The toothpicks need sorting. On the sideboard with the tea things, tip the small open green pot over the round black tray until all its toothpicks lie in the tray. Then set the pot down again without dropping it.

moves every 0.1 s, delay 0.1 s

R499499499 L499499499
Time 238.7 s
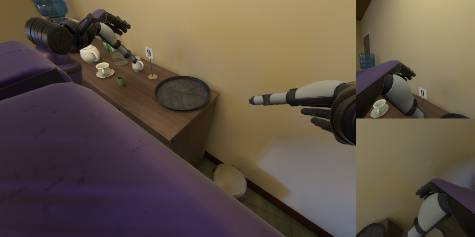C547 R584576340474561575596514523168t526482716i537682718m507683719r478684713l451681680e668565233 L442569442555567550525544413168t526518716i537318718m507317719r478316713l451319680e376648341

R499499499
Li501500500m501500500r500518502l500504502
Li503500500m502500500r501572489l503539511
L499499498i504500500m503500500r503602448l510593492
Lm503500500r504582408l513603443
Lr504535428l508561421
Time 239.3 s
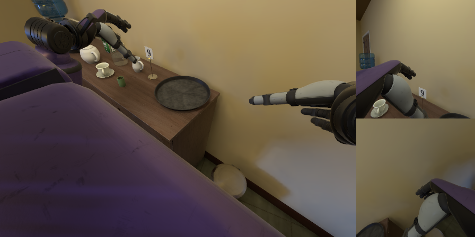C547 R584576340474561575596514523168t526482716i537682718m507683719r478684713l451681680e668565233 L442569442555567549525543413168t526519716i540318718m510317719r480414676l458398682e376647341

Ll502514442
Ll500499479
Lt500499500i501502501m500501500r500499492l501498491
L493504499499499499500t500491502i500512501m500509500
L484512500497496498500t500486502i500514501m500512500l500499497
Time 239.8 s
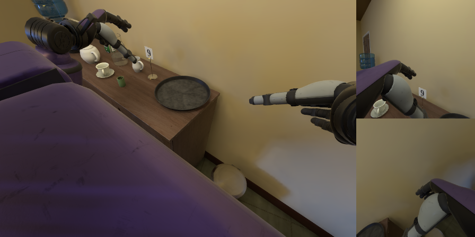C547 R584576340474561575596514523168t526482716i537682718m507683719r478684713l451681680e668565233 L442569442555567549525543413168t526518716i542319719m511318719r483430618l463432606e376647341

L473520499494493496500t500487501i500511500m500512500
L464525498492490494500t500492500i500510499m500512500
L458528497491488493500i500511500m500512500
L455530496490486493500i500511500m500512500
L454530496489486494500t500496498i500512500m500512500
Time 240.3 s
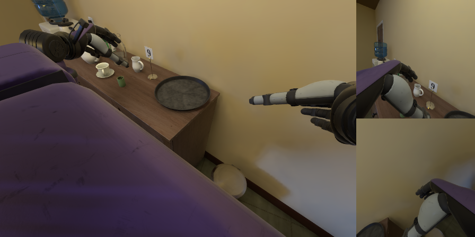C547 R584576340474561575596514523168t526482716i537682718m507683719r478684713l451681680e668565233 L425582442554568550543529414135t526502719i541342719m511339719r483430616l463432604e379654332

L455531497489486494500t500490500i500511500m500512500
L456533499489486494500t500488500i500511500m500512500
L458535501490485494500t500489500i500512500m500512500
L464536504492487495500t500489500i500512500m500512500
L472536508494490497500t500489500i500512500m500512500e504506487
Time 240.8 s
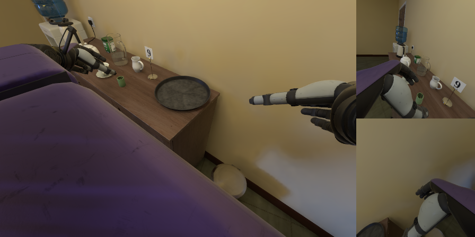C547 R584576340474561575596514523168t526482716i537682718m507683719r478684713l451681680e668565233 L402601442551569551566506425101t526488718i541361720m511359719r483430616l463432604e384660322

L482532511495493499500t500489500i500505500m500511500
L490527512497495500500t500489500i500505500m500505500
L496518508t500489500i500504500m500504500
Lt500489500
L499500499t500498500i500502500m500503500l501500500
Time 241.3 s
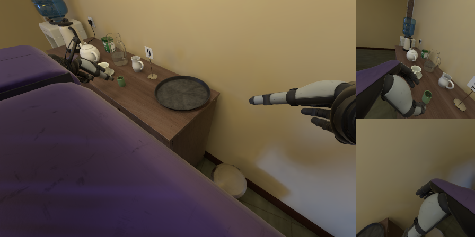C547 R584576340474561575596514523168t526482716i537682718m507683719r478684713l451681680e668565233 L395615447550570551572499431071t526470718i541373720m511372719r483430616l463432604e387664315

Lt501490498i500506499m500506498r500499496l501499497
Lt500498500i500501500m500501500r500500499l501500500
Lt500490499i500503499m500502499r500500497l500500498
Lt499501501i500496500m500496501r500500502l500500502
L498498499
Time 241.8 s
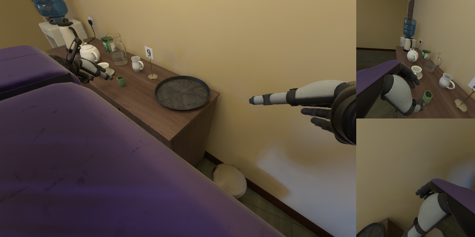C547 R584576340474561575596514523168t526482716i537682718m507683719r478684713l451681680e668565233 L395615447548571552573500431057t527460717i541377719m511376718r483430613l463432602e387664314

hold
hold
L500500501
L501507507
L502515514
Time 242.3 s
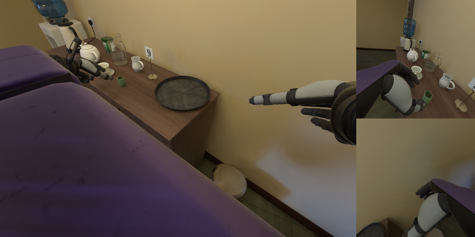C547 R584576340474561575596514523168t526482716i537682718m507683719r478684713l451681680e668565233 L395615448548571552573501431063t526463718i541373719m511373719r483429616l463431604e387664315

L506523520
L509525522
L511525520
L512524518
L511521515501498500500
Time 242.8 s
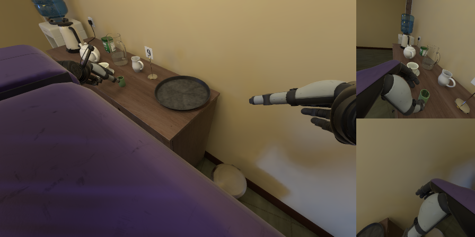C547 R584576340474561575596514523168t526482716i537682718m507683719r478684713l451681680e668565233 L399628458549571550572500430063t526463718i541373719m511373719r483429616l463431604e392665314

L510518512e514504500
L509514509e512503500
L507512508e511502502
L506509506
L504506504
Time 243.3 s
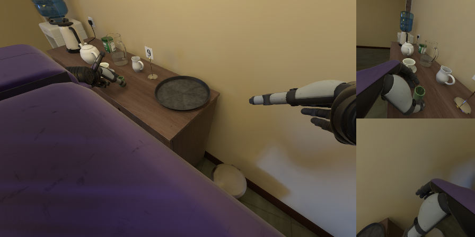C547 R584576340474561575596514523168t526482716i537682718m507683719r478684713l451681680e668565233 L405636465548571551573500431064t526463718i541373719m511373719r483429616l463431604e397667312

L502503501
hold
hold
hold
Lt500494500i500503500m500505500
hold
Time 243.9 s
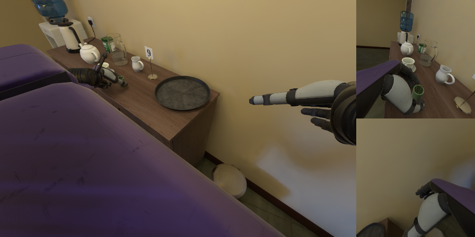C547 R584576340474561575596514523168t526482716i537682718m507683719r478684713l451681680e668565233 L406638466548571552573500432064t526463718i541373719m511373719r483429616l463431604e398668311

Lt500494500i500504500m500505500
Lt500495500i500503500m500505500
Lt500496500i500503500m500505500
Lt500496500i500503500m500505500
Lt500496500i500503500m500505500
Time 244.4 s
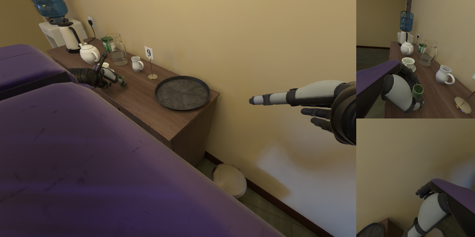C547 R584576340474561575596514523168t526482716i537682718m507683719r478684713l451681680e668565233 L406638466548571552573500432048t526454718i541378719m511381719r483429616l463431604e398668311

Lt500495499i500503500m500505500
Lt500500499i500503501m501500500
Lt500501500i500503501m500499500
Li500505500
Li500506499
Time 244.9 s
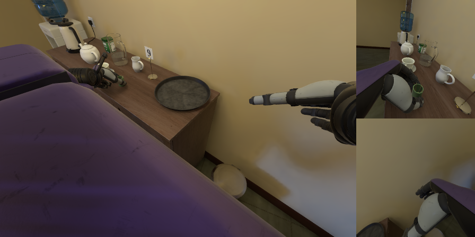C547 R584576340474561575596514523168t526482716i537682718m507683719r478684713l451681680e668565233 L406638466548571552573500432043t527452717i541383720m511384720r483429616l463431604e398668311

Li500506500
Li500505500
Lt500495499i500500499m500503499r500500499l500500499
Lt501489497i500502498m500505498r500500495l501500496
Lt501484496i499504498m500507497l501499495
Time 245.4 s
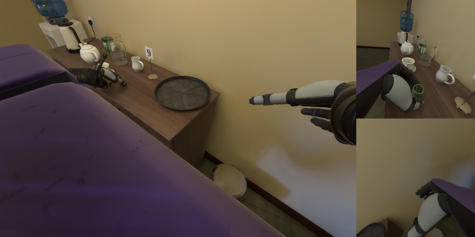C547 R584576340474561575596514523168t526482716i537682718m507683719r478684713l451681680e668565233 L406638466548571552573500432040t526453718i541389720m511384719r483429615l463431604e398668311

Lt501488497m500505498r500500495l502499496
L500496499t500488498i499506499m500506498r500500495l501499496
L500490499t501486497i499507499m500507498r500499495l501499496
L502483499t501485496i499508498r500499495l500499496
L504478498t501487497i499507498r499499495l500499496
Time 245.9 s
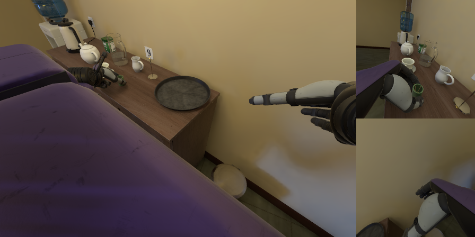C547 R584576340474561575596514523168t526482716i537682718m507683719r478684713l451681680e668565233 L406636466548571552573500432037t527450717i541388719m511385719r483429607l463430596e398668312

L507475498t501485497m500508498r499499495l500499496
L509474498
L507480498r500498497l500499497
L503491498
Lt501485496m499508497r499498498l500499498
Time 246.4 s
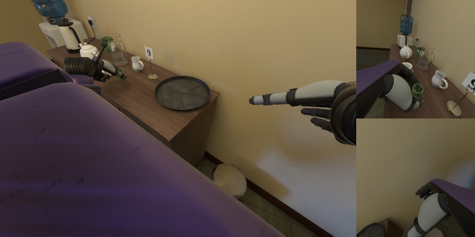C547 R584576340474561575596514523168t526482716i537682718m507683719r478684713l451681680e668565233 L410624465547571552574501432037t527450718i541388719m511385719r483428600l462428591e398665321

Lr499498498
Lt501490498i499504499m500505498r499498498
Lr500498499
L502498499500501500500
L515493497501504504500
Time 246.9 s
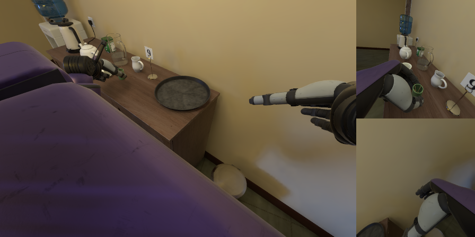C547 R584576340474561575596514523168t526482716i537682718m507683719r478684713l451681680e668565233 L410624465548571552573500432037t527450718i541388719m511385719r482425598l461427589e398665322

L530487495502507508500e494495510
L544484492502509512500t501488497i500506499m500506498e492493512
L551486491503511513500t500489497i500505499e492492515
L553489491503512514500t501487497i499506499e492492516
L553492491503513514500t501486496i499507498m499507497e493491518
